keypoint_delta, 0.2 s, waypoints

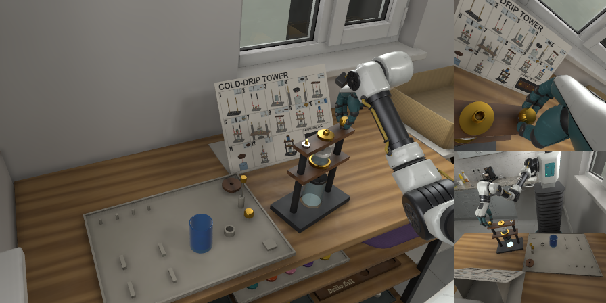R 337 553 899, 0 100 0, -19 0 98, 19, tips 18 30 124, 24 64 126, 6 63 125, -10 43 56, -22 42 51. Base. Camera 825, 2 60 80, 100 -4 0

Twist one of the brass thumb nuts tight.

R500499500512500500487501500t500498500i500502500m500502500r500500500l500500500 B500500500
